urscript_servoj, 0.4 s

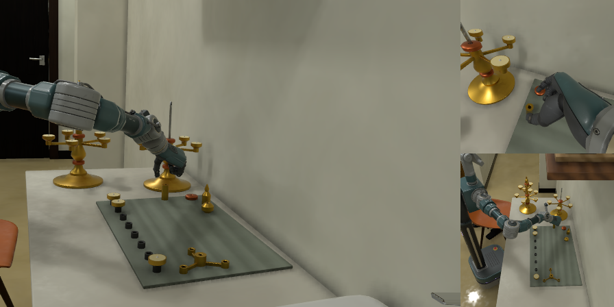R joints 75 86 -91 103 61 -31 76, 552 -399 99, 28 42 -86, 84 -54 1, 36, tips 15 11 125, 15 82 126, 6 43 74, -10 40 66, -21 39 59. Torso joints 631. Base. Camera -601 -1403 495, 81 55 -20, 57 -82 7
servoj([1.3114, 1.5000, -1.5965, 1.7907, 1.0679, -0.5454, 1.3296])
rq_move(158)
set_thumb([0.015, 0.011, 0.125])
set_index([0.015, 0.082, 0.126])
set_middle([0.006, 0.043, 0.074])
set_ring([-0.010, 0.040, 0.066])
set_little([-0.021, 0.039, 0.059])
set_torso([0.631])
set_base([0.000, 0.000, 0.0000])

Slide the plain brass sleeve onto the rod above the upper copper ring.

servoj([1.2738, 1.5121, -1.6144, 1.7894, 1.0277, -0.4926, 1.3581])
set_thumb([0.015, 0.012, 0.125])
set_index([0.015, 0.082, 0.125])
set_ring([-0.010, 0.041, 0.065])
set_base([0.000, 0.000, 0.0001])
